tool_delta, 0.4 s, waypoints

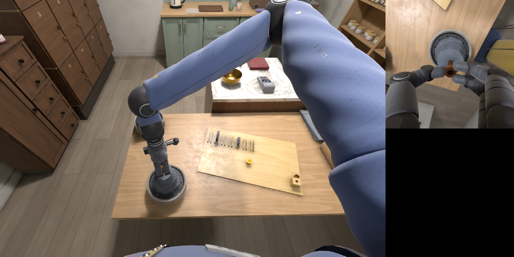R -135 692 368, 0 100 0, 31 0 -95, 13, tips 0 -20 158, 15 15 160, -15 16 160. Base. Head 0 50. Camera 1726, 0 77 64, 100 0 0

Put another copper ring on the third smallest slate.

R500501503500500500487t500503499i500496498m500496498 B500500500
